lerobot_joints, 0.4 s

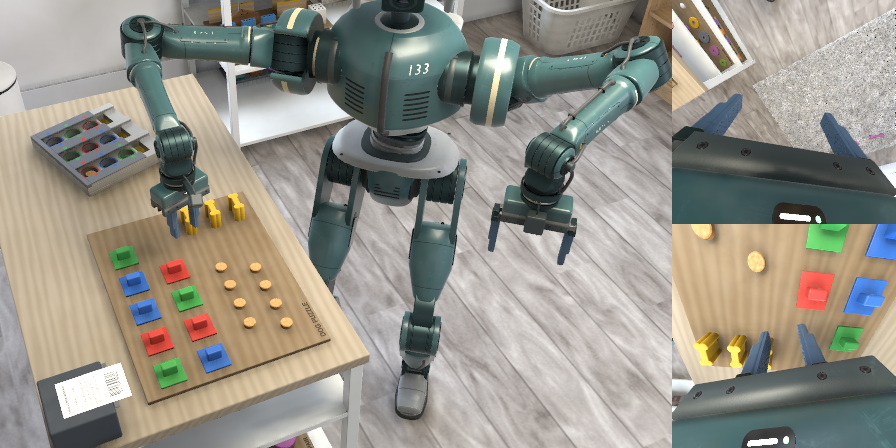R joints 113 72 -123 113 -88 78 -21, 401 -352 932, 0 -1 -100, 86 -51 0, 38. L joints -33 129 36 100 121 -81 31, 441 326 1086, 0 0 -100, 0 100 0, 110. Torso joints 393. Base. Camera 1539 248 2092, -72 -18 -67, -26 97 2
{"right_j1.pos": 113.2, "right_j2.pos": 71.5, "right_j3.pos": -122.5, "right_j4.pos": 112.5, "right_j5.pos": -87.6, "right_j6.pos": 78.1, "right_j7.pos": -20.6, "right_grip.pos": 34, "left_j1.pos": -33.3, "left_j2.pos": 128.9, "left_j3.pos": 36.2, "left_j4.pos": 100.1, "left_j5.pos": 120.7, "left_j6.pos": -81.3, "left_j7.pos": 30.5, "left_grip.pos": 100, "t1.pos": 392.8, "forward.pos": 0.0, "left.pos": 0.0, "turn_left.pos": 0.0}

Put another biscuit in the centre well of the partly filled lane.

{"right_j1.pos": 108.8, "right_j2.pos": 53.2, "right_j3.pos": -119.3, "right_j4.pos": 105.9, "right_j5.pos": -83.0, "right_j6.pos": 73.5, "right_j7.pos": -11.0, "right_grip.pos": 34, "left_j1.pos": -33.3, "left_j2.pos": 128.9, "left_j3.pos": 36.2, "left_j4.pos": 100.1, "left_j5.pos": 120.8, "left_j6.pos": -81.4, "left_j7.pos": 30.5, "left_grip.pos": 100, "t1.pos": 392.4, "forward.pos": -0.1, "left.pos": 0.0, "turn_left.pos": 0.0}
